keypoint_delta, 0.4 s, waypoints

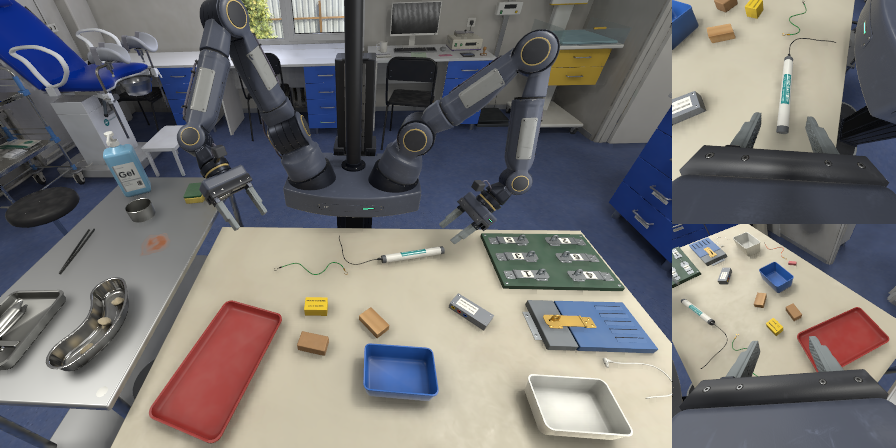R -228 472 593, 54 66 -52, -65 -5 -75, 71. L 319 639 707, -71 69 -15, -19 1 98, 64. Base. Camera 729, -2 65 76, 100 3 0

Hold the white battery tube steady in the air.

R499498499496505503497505502 L495503497507505502501506510 B500500500
